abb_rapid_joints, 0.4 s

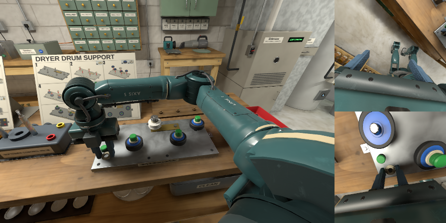R joints 91 25 -85 100 -88 96 -77, 432 -58 38, -1 0 -100, -46 -89 0, 29. L joints -6 131 44 106 141 -104 42, 310 271 302, 0 1 -100, 0 -100 -1, 110. Torso joints 256. Base. Head -37 34. Camera 100 -53 382, 66 -49 -56, -60 -80 0
T_ROB_R: MoveAbsJ [90.8,25.0,-84.5,100.4,-87.8,95.5,-76.9], vmax, fine, tool0;
T_ROB_R: g_MoveTo 28.6;
T_ROB_L: MoveAbsJ [-6.1,131.5,43.8,106.1,140.8,-104.2,41.8], vmax, fine, tool0;
T_ROB_L: g_MoveTo 110.0;
Set_torso [255.7];
Set_base [0.0,0.0,0.0];
Set_head [-36.6,34.4];

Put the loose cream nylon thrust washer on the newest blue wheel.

T_ROB_R: MoveAbsJ [95.6,24.4,-81.0,96.8,-83.0,100.6,-78.9], vmax, fine, tool0;
T_ROB_R: g_MoveTo 0.8;
Set_base [-0.1,0.0,0.0];
Set_head [-36.5,34.4];
